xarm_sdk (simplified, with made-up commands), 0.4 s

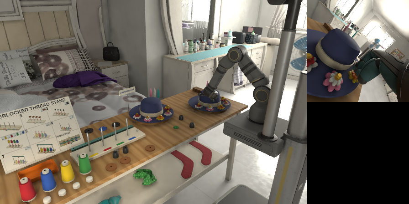R 468 -111 97, 17 -34 -93, 23 -90 37, 0, tips 18 37 67, 15 40 104, 5 37 62. Base. Camera -484 1195 784, 72 -56 -40, -62 -78 -2
arm.set_servo_cartesian([468.2, -111.1, 97.4, 158.1, -4.6, 16.0])
arm.set_gripper_position(0)
arm.move_thumb(17.9, 37.0, 67.4)
arm.move_index(14.8, 39.6, 104.4)
arm.move_middle(5.2, 37.0, 62.2)
base.move(0.0, 0.0, 0.0)

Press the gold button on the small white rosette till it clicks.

arm.set_servo_cartesian([483.3, -84.4, 78.5, 158.2, -4.6, 16.0])
arm.move_thumb(17.8, 37.8, 68.0)
arm.move_index(14.8, 39.7, 104.9)
arm.move_middle(5.2, 37.0, 62.0)
